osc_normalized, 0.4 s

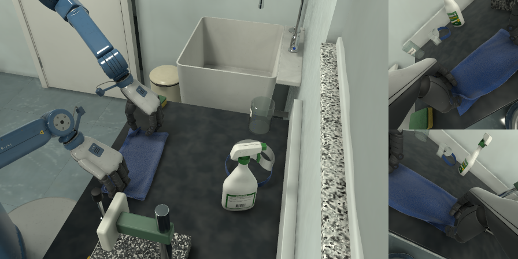R 327 -317 856, -1 3 -100, 69 -72 -3, 36, tips 22 38 176, 30 95 178, 5 96 178, -18 96 173, -39 99 155. L 521 -135 862, -10 10 -99, -68 72 15, 36, tips 22 -38 177, 30 -95 178, 6 -95 178, -18 -95 173, -39 -98 155. Camera 184 -1111 1775, 37 64 -67, 86 -51 0

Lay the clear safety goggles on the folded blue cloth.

[-0.104, 0.087, 0.023, 0.083, 0.076, -0.001, 0.47, 0.000, 0.000, 0.000, 0.000, 0.000, 0.000, 0.000, 0.000, 0.000, 0.000, 0.000, 0.000, 0.000, 0.000, 0.000, -0.198, 0.206, 0.001, 0.031, 0.028, -0.001, 0.47, 0.000, 0.000, 0.000, 0.000, 0.000, 0.000, 0.000, 0.000, 0.000, 0.000, 0.000, 0.000, 0.000, 0.000, 0.000]
